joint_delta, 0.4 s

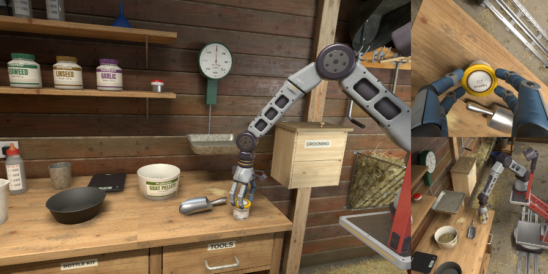R joints -54 42 102 0 35 -75, 569 458 69, 1 0 -100, -64 77 0, 55, tips 19 -35 146, 18 36 146, -18 36 146, -18 -36 146. Torso joints 497. Base. Camera -234 833 520, 94 -25 -22, -24 -97 4

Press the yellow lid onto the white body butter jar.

R500512500500487500485t499525493i502463488m502463488r502536489
